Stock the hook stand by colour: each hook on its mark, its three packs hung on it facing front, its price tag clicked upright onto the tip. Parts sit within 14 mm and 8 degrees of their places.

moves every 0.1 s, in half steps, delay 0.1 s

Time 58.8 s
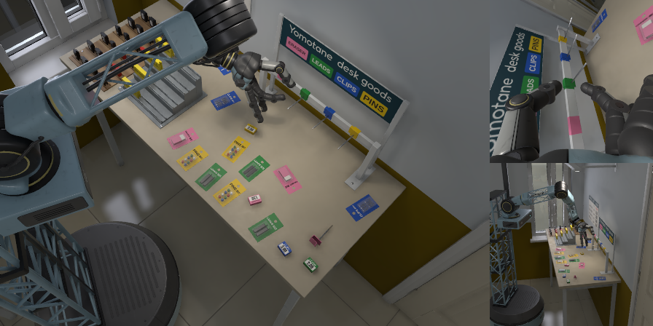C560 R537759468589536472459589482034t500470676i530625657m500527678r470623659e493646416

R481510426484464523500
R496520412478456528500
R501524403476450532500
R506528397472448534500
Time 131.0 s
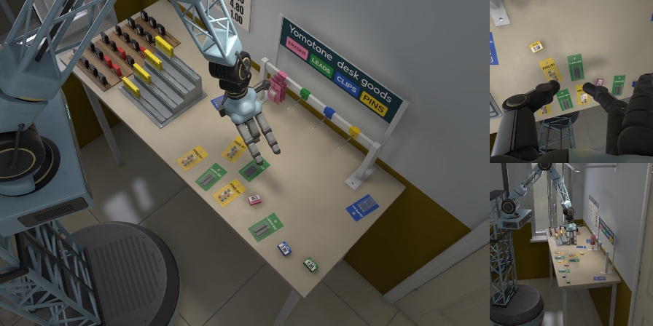C560 R511767436520598498549488414043t500466676i530621661m500532678r470625656e456594412

R510556475486488531500e579562474
R513578470484484537500i500504496e586586496
R517594473484482537500e588604507
R517592475484484533500e580606507
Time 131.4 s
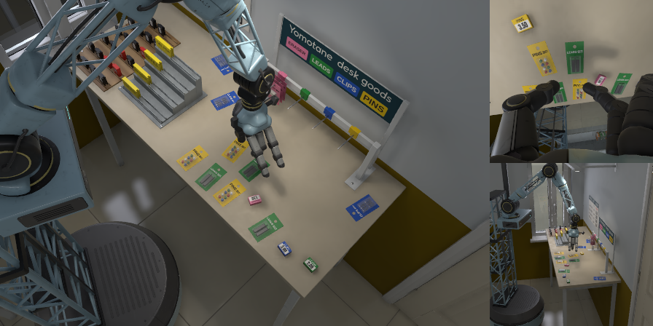C560 R513781430496599487561492421043t500466676i530622659m500532678r470625656e472606408

R514576480488488524500
R513558485491492516500i500503497
R508534491494496508500
R504514498
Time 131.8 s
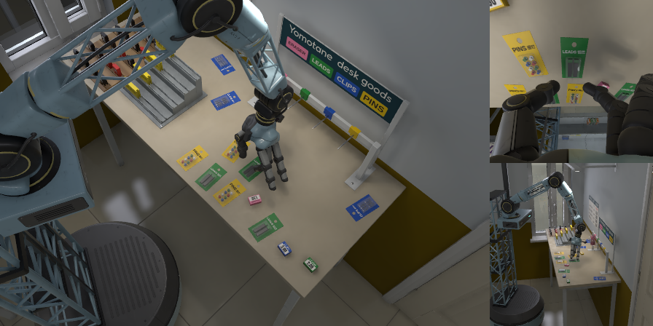C560 R515794426482596479567497426043t500466676i530622659m500532678r470625656e485625409

Ri500503497
hold
hold
R504516501
R509532501i500503497
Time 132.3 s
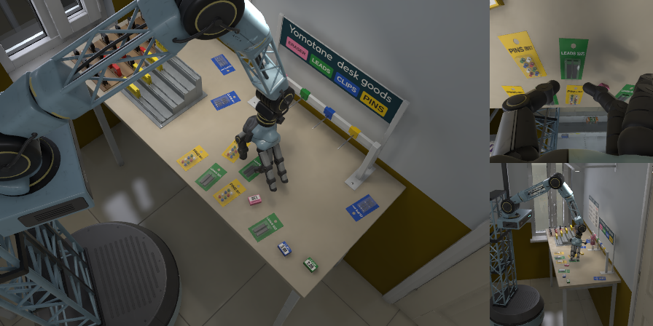C560 R516796426481596478568497427043t500466676i530621661m500532678r470625656e486627410

R509544504
R508542503t500501500i500504496m500499500
R502536501t500502500i500504496m500497500r500499501
R500526500t500505499i500502498m500492498r500495505
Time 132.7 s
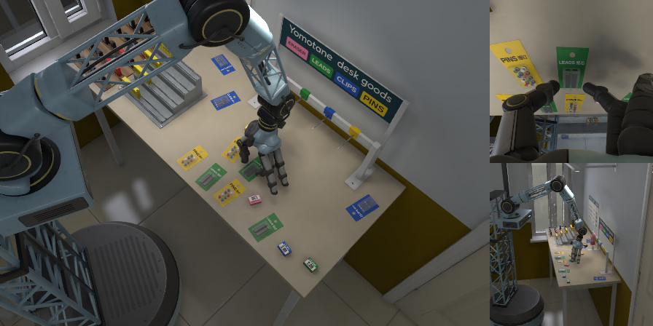C560 R518804427481596478568497426043t500466676i530620661m500532678r470625656e489634412

R500514500t500501500i500505495m500499500r500500501
Ri500503497
Rt500499501i500503497
Rt500499501
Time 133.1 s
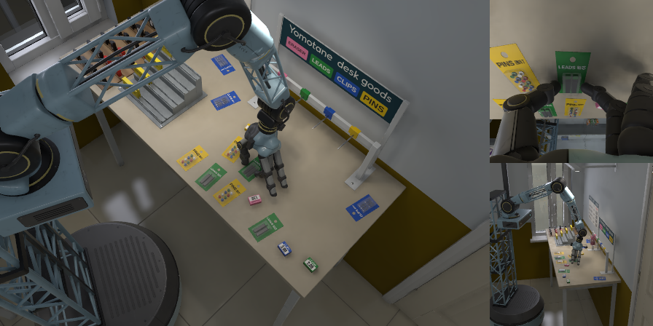C560 R517806427480596478568497427037t500468675i530619662m500529677r470624658e490636412

Rt500500501i500507494m500499500
R501502498t500503501m500496501
R501498498
Rt500504500m500495500
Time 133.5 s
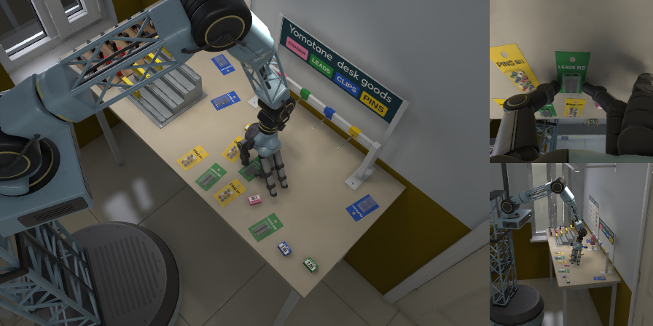C560 R518806427480596479568498427038t500468675i530620661m500529678r470623658e490636411

Rt500505500m500494500
Rt500505500m500494500
Rt500501500m500498500
R500496500t500503499i500500499m500494498r500499500
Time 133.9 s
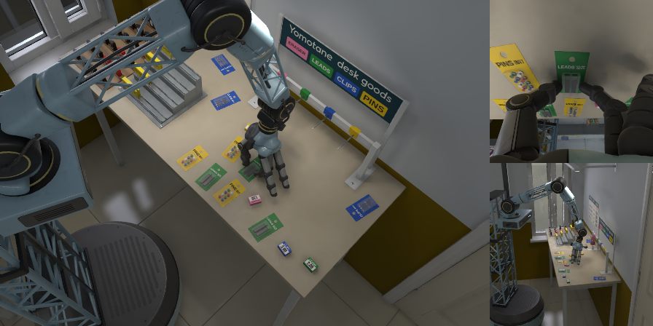C560 R518806427481596478568497427030t500471676i530623658m500524679r470623658e490636412

R500478500t500507498i500496503m500489496r500496503e495482489
R499460502504500498500t500508497i500492506m500487495r500492506
R498450499513502492500t500508497i500492506r500493506
R498454499521504483500t500509497i500495504r500495504
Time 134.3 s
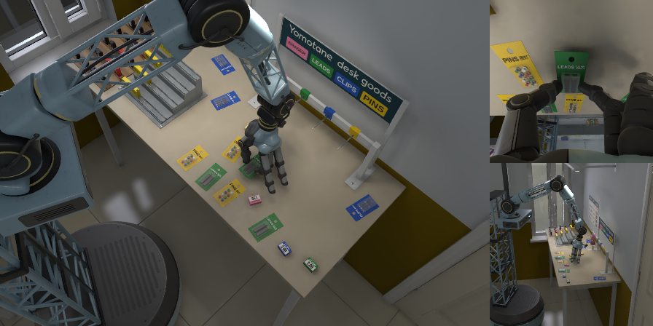C560 R518801427482596480568497427028t500472676i530614666m500523678r470614666e489632410

R502460501530506477500i500498501m500487496r500497502
R504464505537506472500
R509464508540508467500i500499500r500497502
R511464515541508463500i500495503r500497502
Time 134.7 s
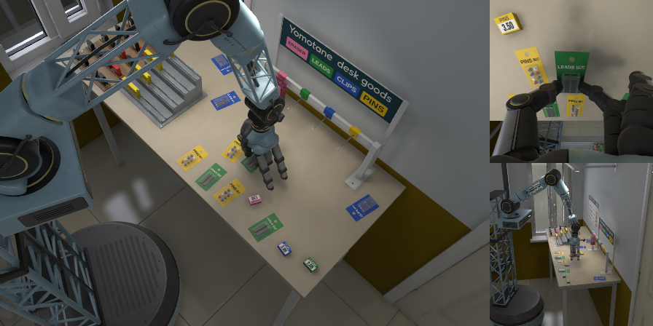C560 R519793428499600501565502424028t500472676i530609669m500523678r470609669e484619400

R514466522540506460500i500493504r500497502
R516470526541506458500
R521474526540504457500i500495502e507500469
R522478528538504456500i500496502e525520457
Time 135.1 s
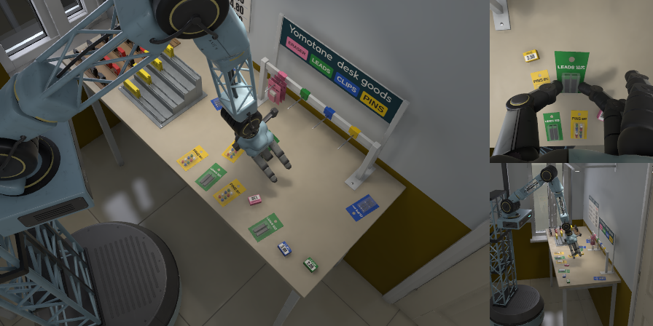C560 R523786433527592527562505422028t500472676i530602673m500523678r470606671e481611393

R523482530536502455500i500496502e543544438
R525486530535500454500i500495502e557568428
R524492529536498452500e565592438
R523496530538496453500e566608451
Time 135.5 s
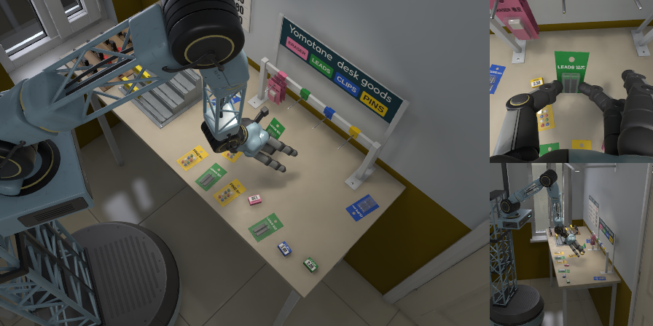C560 R528782439553571546563503423028t500472676i530597675m500523678r470606671e487618383

R520500531539496454500e565622462
R521502526538496456500
R515504520533496460500
R512506518528494466500
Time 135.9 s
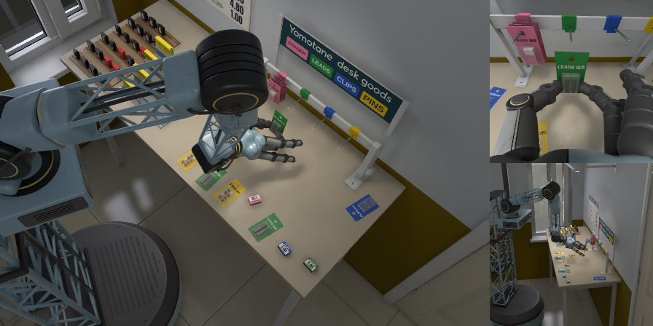C560 R533781445568539562567502425028t500472676i530595676m500523678r470606671e499639375

R510506514523496474500
R507508507518496481500
R504506505512498486500
hold
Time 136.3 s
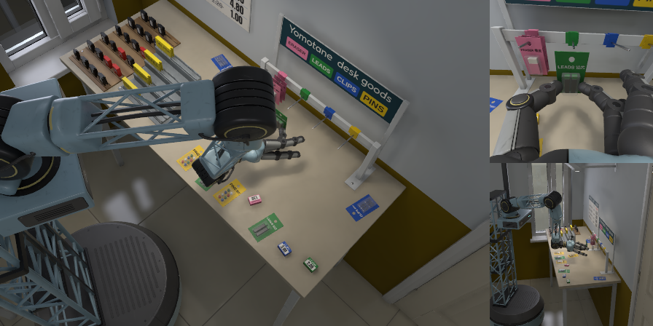C560 R535781448571521567569501427028t500472676i530595676m500523678r470606671e505656372

Rt500508498i500499500m500489496
Rt500505499i500501500m500493498
Ri500503499r500502499
Rt500504499i500506497m500494498r500503498
Ri500507497r500505497
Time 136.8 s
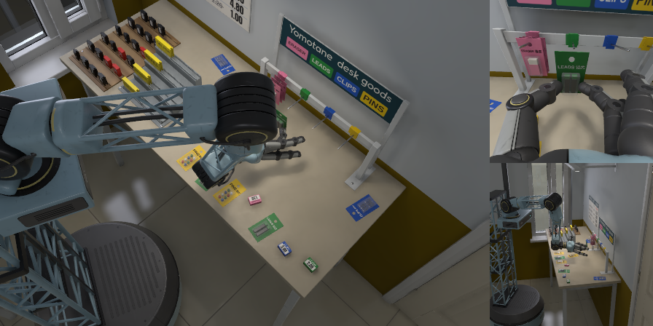C560 R535781448571517568569500428029t500472676i530596676m500523678r470607671e506659372

Ri500507496r500505496
Ri500505497r500505497
R507494505
R518486510500502500500
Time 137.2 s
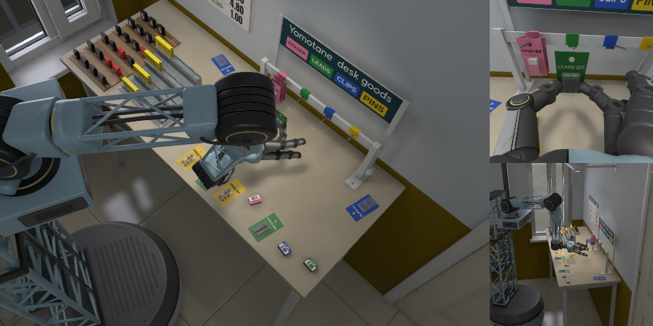C560 R535781448571517568569500428029t500472676i530604672m500523678r470611668e506659372

R526482515
R523488519i500501499r500499501
R522494520
R523500523
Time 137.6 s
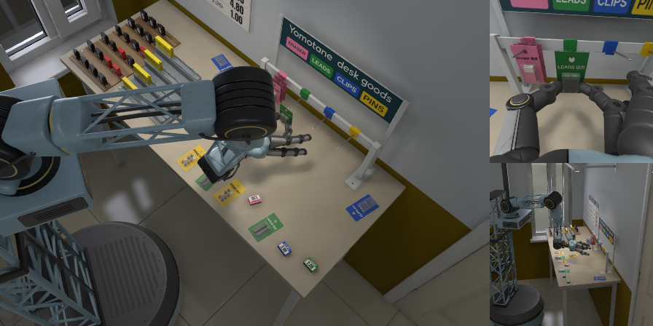C560 R539779451572517567568500427029t500472676i530605671m500523678r470613667e505657373

R529502528i500501500r500501499
R535504534
R538504536
R537502538t500506499i500499501m500492498e499504526
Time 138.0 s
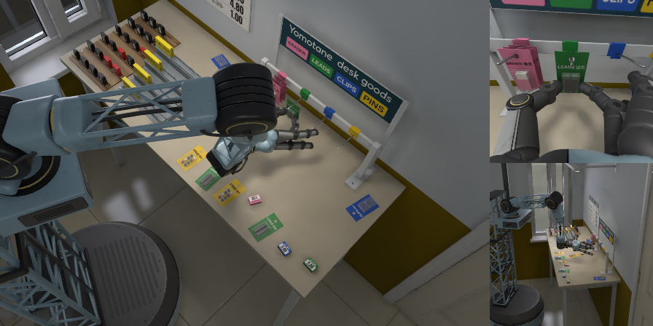C560 R546779457572516567568500427029t500472676i530606670m500523678r470611668e505657375

R533502533i500496502m500491497r500502499e499504526
R528504527t500507498i500493504m500490497r500501500
R517504517t500508498i500493504m500488497r500499500
R507502507t500507498i500493503m500490497r500498501
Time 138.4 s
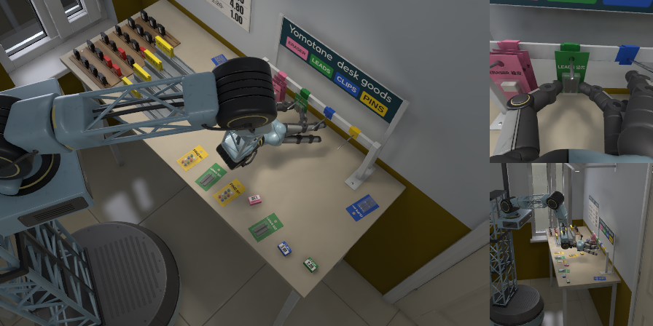C560 R552780464572516567568500427028t500472676i530602673m500523678r470611668e505658380

Rt500506498i500496502m500492497
Ri500499500m500492497r500503498
Ri500502499
Rt500503499i500501500m500496499r500503498
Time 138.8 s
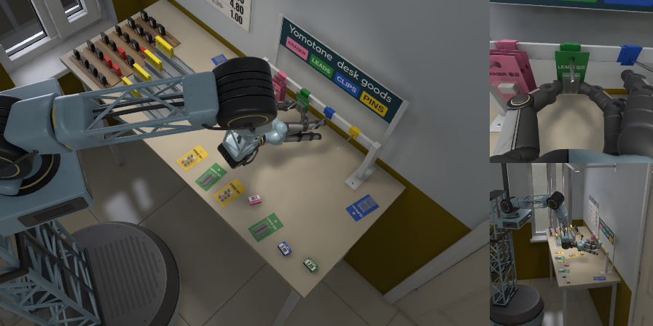C560 R553780464572517567568500427028t500472676i530597675m500524678r470605672e505659380

Rt500499500i500499500m500499500r500499500
Rm500500501
Rt500499500m500501500
Rt500499500r500504498
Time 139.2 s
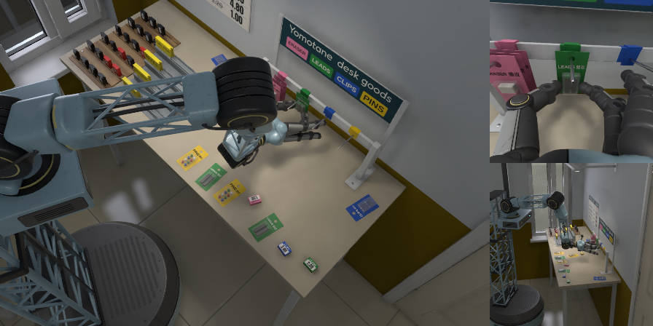C560 R553780464572517567568500427031t500471676i530596675m500525679r470600675e505659380

Rt500498500i500502499m500501499r500507496
Rt500495500m500505499
Rm500504500
Rt500497500i500511495m500504500r500510493
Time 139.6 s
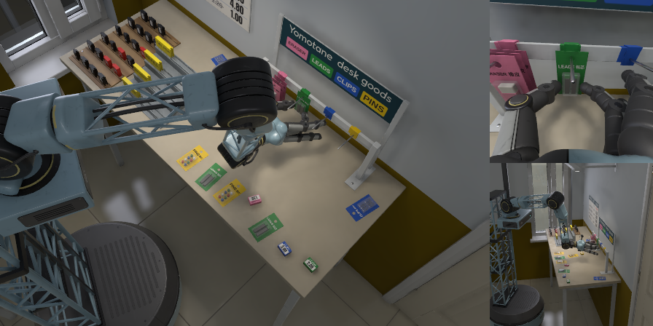C560 R553780464572517567568500427036t500468676i530598674m500528678r470605672e505659380

Rt500501500i500515492r500508495
R495500494t500498500i500520488m500504500r500513490
R483500483t500497500i500516489m500504500r500508494
R476500476i500512491r500509493
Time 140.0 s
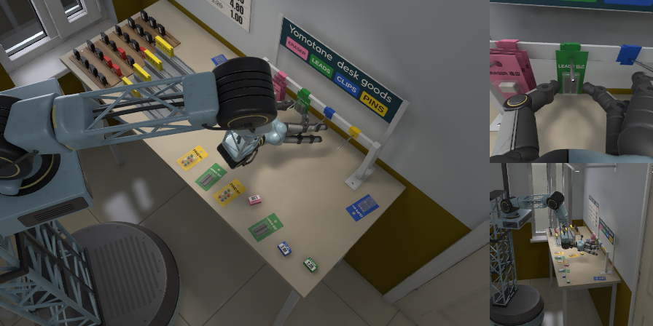C560 R552780464572517567568500427040t500467676i530612667m500530678r470612667e505659380

R474500475i500507494r500508493
R481500482
hold
Rr500504496
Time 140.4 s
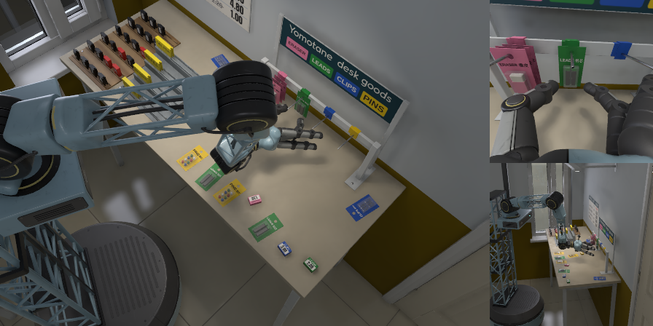C560 R547780459572517567568500427047t500464676i530624658m500534678r470621660e505658378

R500500500r500505496
hold
R499500492498502503500t500502499m500497499r500503497
R494502481493502507500t500505499i500499501m500492498r500499501
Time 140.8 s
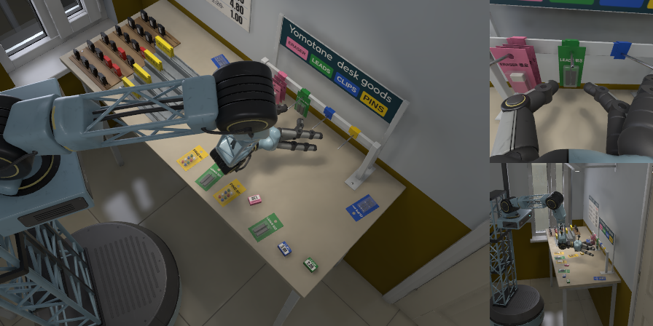C560 R547780459572517567568500427047t500464676i530624658m500534678r470624658e505658378

R488506465486504512500t500501500i500500499m500498500r500499500
R483508451480504518500t500504499i500499501m500495499r500498502
R479512436475506526500t500499501i500502498m500503501r500500499
R473512423468506532500i500504496r500504496
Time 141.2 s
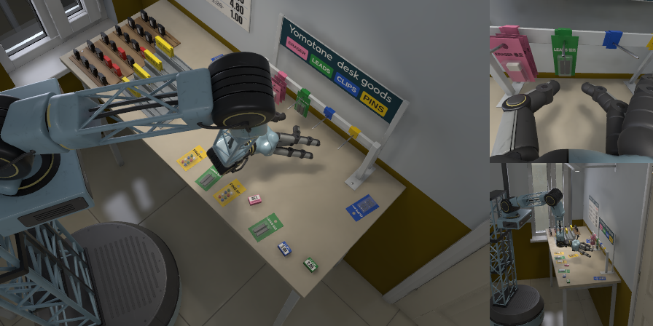C560 R545782451572531563566499425039t500467675i530621660m500529677r470621660e504651376

R469514408462508537500i500503497r500504496
R467518397458508544500i500503497r500505496e448386512
R467520387455510547500e444388517
R465520383454510548500i500504496e446402521
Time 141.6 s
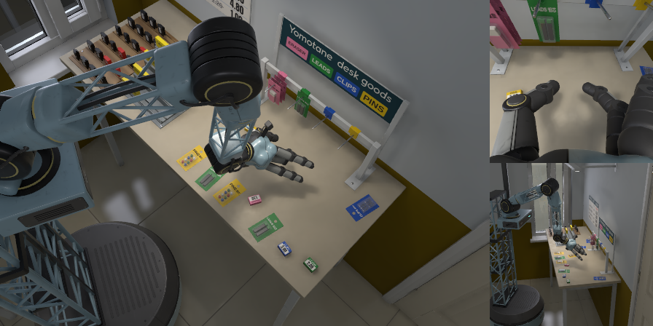C560 R539786434564558550563497422043t500465676i530622660m500531678r470622660e496632375

R466520381455508551500r500501499e451420522
R469520383457508551500e460440526
R473520384457508551500e471460528
R477520386460508550500i500503497e483480527
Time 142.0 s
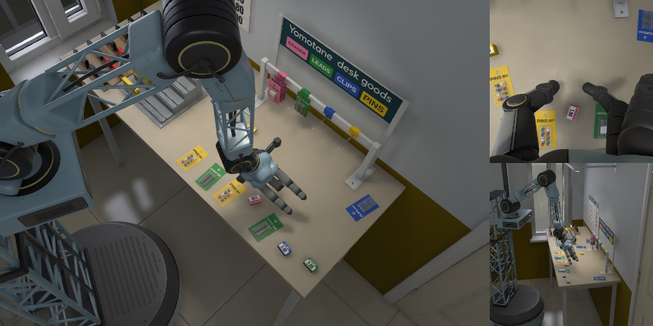C560 R532791410542587525559495420043t500465676i530622659m500531678r470625656e487617377

R480518389463508550500e496498524
R484516396467506548500e507514522
R490514405470506543500i500503497e515524517
R492512424477504537500
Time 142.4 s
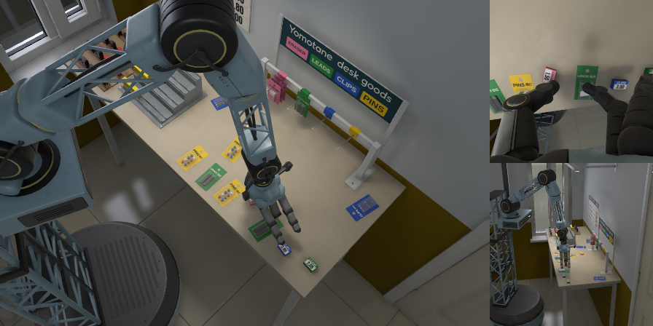C560 R526795387511599501557495418043t500465676i530621660m500531678r470625656e486615379

R495510438481504531500
R496508456487502522500
R498504472490500515500i500503497
R500502486
